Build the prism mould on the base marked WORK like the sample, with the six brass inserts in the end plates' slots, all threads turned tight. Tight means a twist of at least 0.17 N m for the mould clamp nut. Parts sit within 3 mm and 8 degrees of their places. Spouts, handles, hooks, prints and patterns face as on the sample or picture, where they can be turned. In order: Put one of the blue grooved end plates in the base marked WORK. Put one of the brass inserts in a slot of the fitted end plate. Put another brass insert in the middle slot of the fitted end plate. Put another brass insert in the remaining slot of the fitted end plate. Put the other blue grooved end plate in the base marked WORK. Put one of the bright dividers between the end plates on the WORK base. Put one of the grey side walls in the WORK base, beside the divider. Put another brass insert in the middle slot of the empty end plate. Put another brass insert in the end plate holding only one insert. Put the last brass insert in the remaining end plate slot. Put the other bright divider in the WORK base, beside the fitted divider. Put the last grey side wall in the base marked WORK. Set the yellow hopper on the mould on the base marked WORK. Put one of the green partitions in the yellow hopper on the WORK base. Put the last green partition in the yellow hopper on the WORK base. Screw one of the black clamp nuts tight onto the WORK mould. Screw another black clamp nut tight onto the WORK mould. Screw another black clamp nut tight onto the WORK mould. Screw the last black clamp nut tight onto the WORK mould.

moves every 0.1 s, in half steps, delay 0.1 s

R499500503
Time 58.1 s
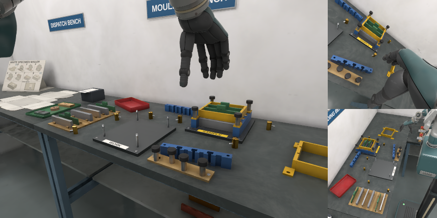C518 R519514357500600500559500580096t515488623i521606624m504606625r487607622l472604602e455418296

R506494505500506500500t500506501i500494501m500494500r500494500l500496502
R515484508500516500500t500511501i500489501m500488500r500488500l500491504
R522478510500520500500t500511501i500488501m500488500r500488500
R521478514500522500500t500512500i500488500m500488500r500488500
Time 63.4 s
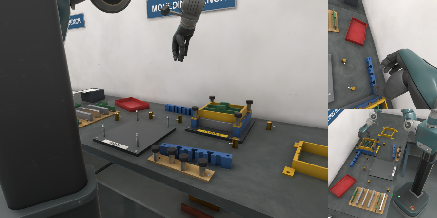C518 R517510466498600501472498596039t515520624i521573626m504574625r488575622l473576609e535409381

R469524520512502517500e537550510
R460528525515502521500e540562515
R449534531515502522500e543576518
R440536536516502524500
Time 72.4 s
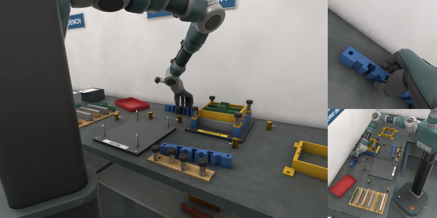C518 R523580499501600500559499581019t515528624i521562626m504562625r487561622l472560609e536472427

hold
Rt501521494l500499500
hold
hold
hold
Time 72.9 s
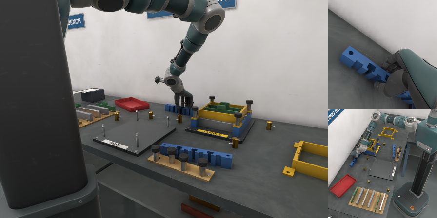C518 R523580499501600500559499581019t515527624i521561626m504562625r488561622l472560609e536473427

hold
R495522491
R486560481499500498500
R472576471497500497500
R459574463
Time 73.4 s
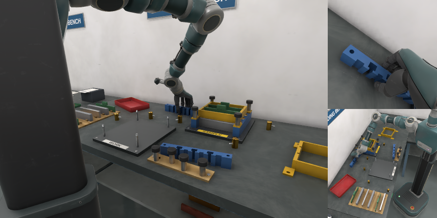C518 R523581499502600502560497580019t514528624i520562626m504562624r488561622l472561609e535474428

R502508508498500501500
R505508511496500501500 B500500500
hold
hold
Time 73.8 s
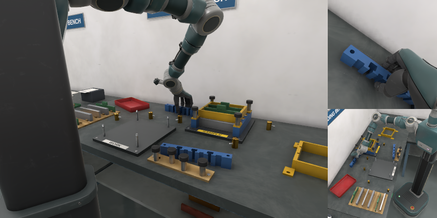C518 R523581500503600503560496580019t514527624i520561626m504562624r488561622l472561609e535474428

R495510497500500500500
hold
R497508497
R497506497
R497504497
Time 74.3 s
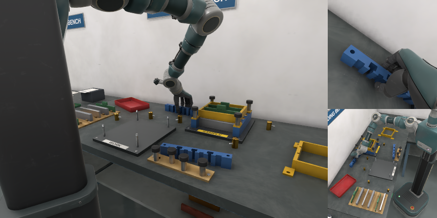C518 R523581500503600502560496580019t514527624i520561626m504562624r488561622l472561609e535474428

R497502497
R497500497
R496498495
R489498491i500486495m500496499r500496498l500498500
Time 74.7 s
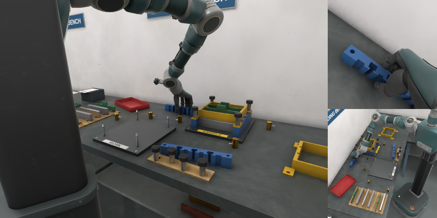C518 R523581500503600502560496580019t514528624i520562626m504562624r488561622l472561609e535474428

R478498484502498499500
R463498476
R451498469501496502500t502518494i499483494m501494497l501496499
R443498465499496503500
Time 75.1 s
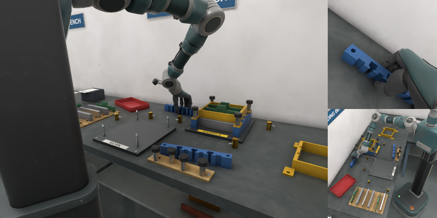C518 R521581498504600503560495580019t515529624i521563626m504563625r487562622l472561610e536474427

R443500465498496501500e492500509
R444500467500496500500
R444500469501496502500
R452500473499496503500
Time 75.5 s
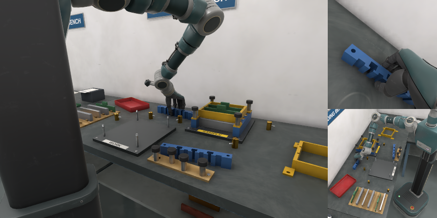C518 R511581492504600503558495582019t515529624i520563626m504563624r487562622l472560610e535474428

R459500477
R470500484
R480500490
hold
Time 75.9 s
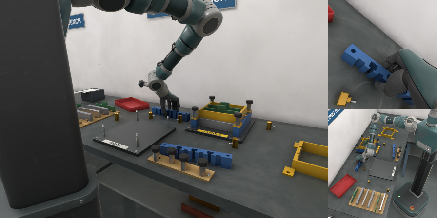C518 R504581488503600503556496583019t515529624i520563626m504563624r487562622l472560610e534475429

Rt501518494m500495498
Rt500517495i500485495r500497499l501498499
Rt500508498i500494498m500498499r500499500l500499500
R494502495t501500500i500501500m500501500r500501500l500501500
Rt500499500i500501500r500501500l500501500
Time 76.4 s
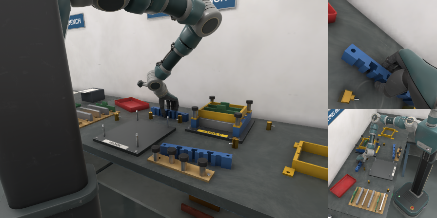C518 R503581488503600503556496583021t515528624i520564626m504563624r487562622l472560610e534475429

Rt500498500i500502500m500502500r500502500l500502500
R495500497t500498500i500502500m500502500r500502500l500503500
Rt500496500i500503500m500504500r500504500l500504500
Rt500489500i500512499m500510500r500510499l500510500
Rt500487500i500514498m500510500r500510500l500511500
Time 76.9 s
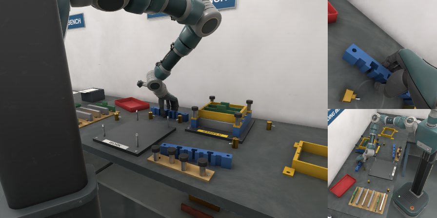C518 R503581488502600502556497583027t515525624i520567626m504567625r487566622l472565610e534475429

R499484496t501488500i500508499m500507501r500509500l500511500
R499466496t501492500i501501500l500507499
R501442497502498499500t500501500
R503424497502494499500t500505500l500502500
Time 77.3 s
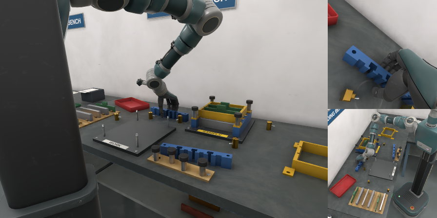C518 R503577488502600502556497583050t515512624i521577625m504576625r487576622l472577609e536472426

R503434495500478500500i500499500
R505460494498456501500
R506484494498440501500
R507494496500434500500
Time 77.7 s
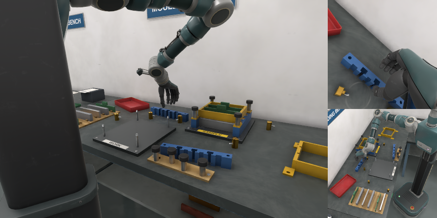C518 R503566487502600502542497591044t515517624i521576625m504576626r487576622l472579609e542468420

R505498494500434500500
R503498495500434500500
R503498495500440500500
R503498497502448499500
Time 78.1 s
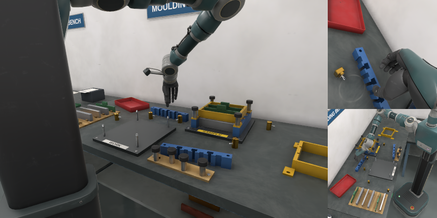C518 R505566487501600501495499600044t515517624i521576625m504576626r487576622l472579609e546464412

R501500497502454499500
R501498497500462500500
R501498497500472500500
R499498498501476497500
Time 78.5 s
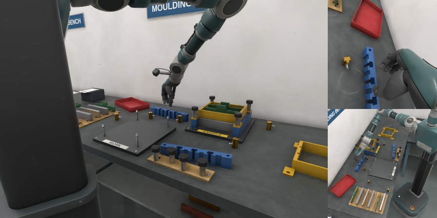C518 R505566487500600501462499592044t515517624i521576625m504576626r487576622l472579609e547463411

R499500496501478497500
R498500494502478499500
R498500494500478500500
R496498495499474498500
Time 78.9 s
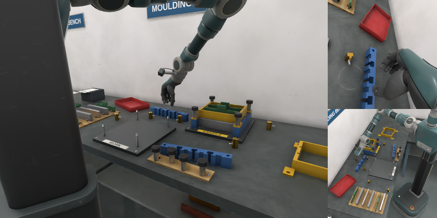C518 R506566487500600502447499585044t515517624i521576625m504576626r487576622l472579609e547463411

R496498495499468498500
R496498495499464498500
R495496497500462500500
R497498497500452500500
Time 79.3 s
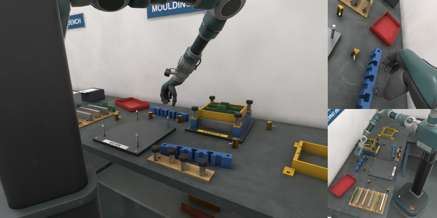C518 R506566486501600501430500571044t515517624i521576625m504576626r487576622l472579609e546464412

R499498496502440499500
R499496498502434499500
R499498498499432498500
R501498496499432498500
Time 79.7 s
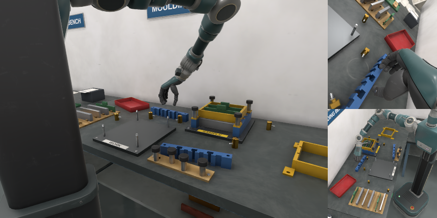C518 R506566486500600501408499538044t515517624i521576625m504576626r487576622l472579609e543467417

R501500496499432498500
R501500496501434497500
R499500496501434497500e461522548
R501500496499434498500
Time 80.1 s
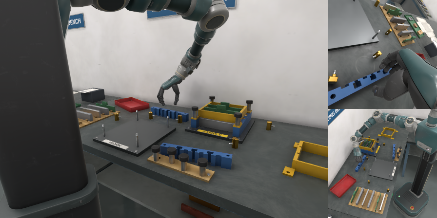C518 R507566486500600501401500490044t515517624i521576625m504576626r487576622l472579609e538472425

R501500496499432498500
R500502494499432498500
R499502496499434498500
R499504496501434497500
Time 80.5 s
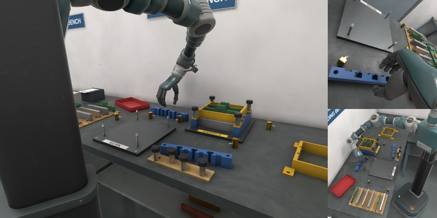C518 R507566486500600501417500444044t515517624i521576625m504576626r487576622l472579609e529476433

R501508496501436497500e456512535
R501512496499446498500
R499514496499460498500
R499512496499478498500
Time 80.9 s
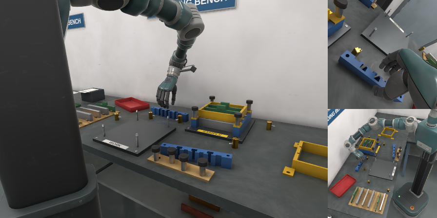C518 R507568486500600501450501413044t515517624i521576625m504576626r487576622l472579609e522478440

R501504496
hold
hold
hold
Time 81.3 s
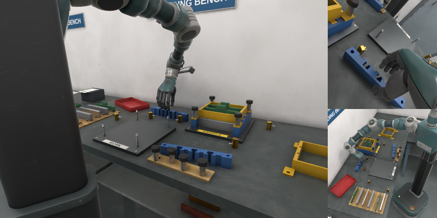C518 R507570486500600500459501409044t515517624i521576625m504576626r487576622l472579609e520479441

hold
R497498497
hold
R497498497
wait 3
R498510492498500501500t500504500i500495500m500495500r500494500l500496500
R497524490496500499500
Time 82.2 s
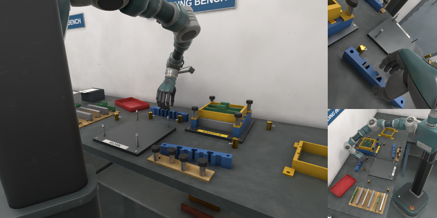C518 R507570486500600500459501409044t515517624i521576625m504576626r487576622l472579609e519479441

R498536492t500504500i500495500m500494500r500494500l500496500
R499540496t500503500i500495500m500494500r500494500l500496500
R501536496t499503500i500495500m500494500r500494500l500496500
R500526494t499503500i500495500m500494500r500494500l500495500
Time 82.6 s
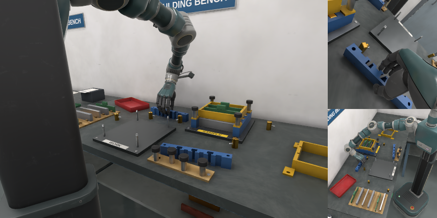C518 R507577485501600498459499409033t516521624i521570625m504569626r487569622l472574609e515484443

R499512496t500504500i500497500m500494500r500494500l500495500
R499504496i500501500m500494500r500494500l500495500
Rt500504501i500501500m500494500r500494500l500494500
Rt500504501m500499500r500494500l500494500
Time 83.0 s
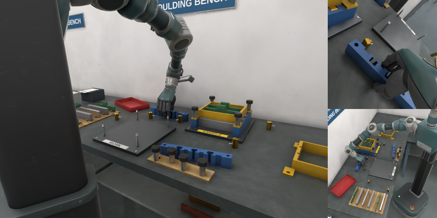C518 R507580485501600498459499409024t515525624i521567626m504562626r487561622l472568609e513487443

Rt500505500m500500499r500494500l500494500
Rt500508498i500495499m500496498r501499499l500495500
Rt502523492i499487497m500490497
Rt504536483i499480493m501487494
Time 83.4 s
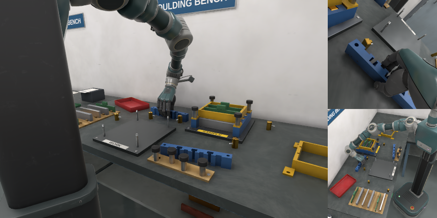C518 R507580484501600498459499409021t515528625i521567626m504561626r487558623l472560610e513487443

Rt505539481i499479492m501486494r501492497
Rt504539481i499478492m501485494r501492497l500499500
Rm500485494
Ri500478492
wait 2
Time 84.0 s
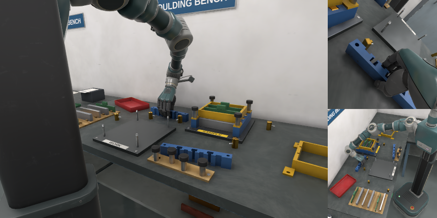C518 R507581484501600498459499409017t516530624i520565625m503559626r488558622l472558609e513487443

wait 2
R499492498503500497500
R500488500507500496500
R500486500512502492500
R499484498517502488500
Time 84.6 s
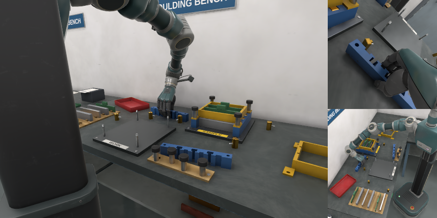C518 R507580485503600500460501408017t516530624i521566625m503559626r488558622l472558609e514486443

R499484496521500485500e534462487
R496482495524500482500
R496482493524500482500
R496484493524500482500
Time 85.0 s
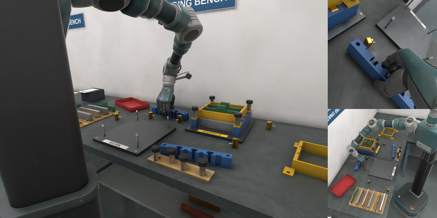C518 R508579486515597516461521410017t517531624i520566625m503559626r488557622l472558609e524477439

R496480493522500485500
R494478495519500488500t502538481
R497470497512500492500
R498462494
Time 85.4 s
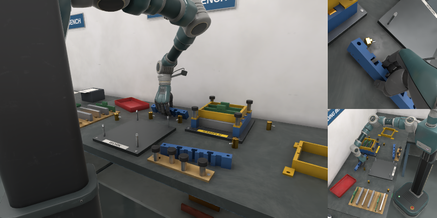C518 R508577486525592529464537414017t517531624i520566626m503559626r488557622l472558609e527474436

R495442489501506502500
R493428477501512502500
R486422461501524502500t501538481m502485492r500493497
R482428443499536503500
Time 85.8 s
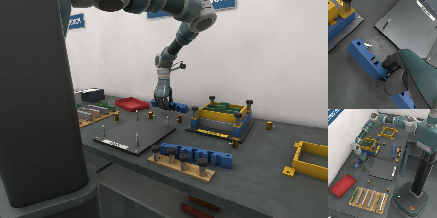C518 R507568484527591530461539416017t516531624i520566626m503560627r488558622l472558609e532470432

R477440432497546503500
R475454428497550505500
R474468424498552507500
R476476424497554509500
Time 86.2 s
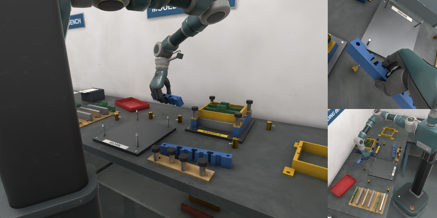C518 R503556471533592519437537432016t516531624i521566626m505559626r487559622l472558609e540466422

R476484424495554512500
R476488424498552513500
R478492423498552515500
R481492424499552517500e528486430
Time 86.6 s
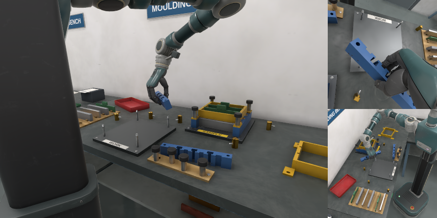C518 R498554455531595505413531461016t516531624i521566626m505559626r487559622l472558609e547463410

R481494426502550518500e527486420
R481494426504550520500e524484411
R481494424505548522500
R481494426507548521500
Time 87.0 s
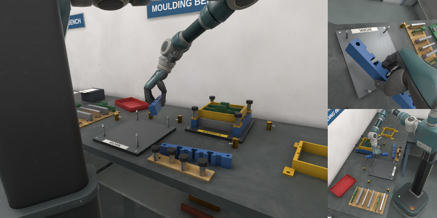C518 R493555437517598496401517500016t516531624i521566626m505559626r487559622l472558609e554458389

R483498432508544520500
R486504442510538518500
R489510459508526512500
R493512477504514507500
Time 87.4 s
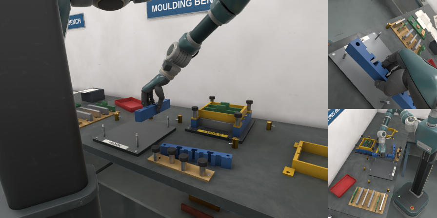C518 R490556425503600498404504528016t516531624i521566626m505559626r487559622l472558609e555454377

R496506493
hold
R496492499
hold
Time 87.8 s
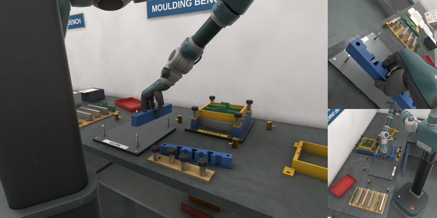C518 R489558423500600500406500534017t516531624i521566626m505559626r487558622l472558609e555455375

Rt500537481r501492497
R497492499501500497500
R497498499503500497500
R495508497505502496500
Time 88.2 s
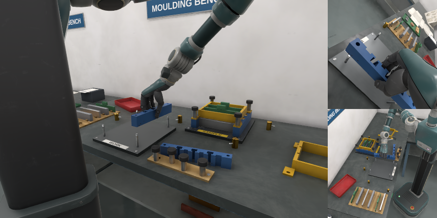C518 R489558423501600500406500534017t516531624i521566625m505559626r487558622l472558609e555454376

R495516497507502496500e498504515
R493518498506500494500
R493512498505500496500
R492500496504500499500
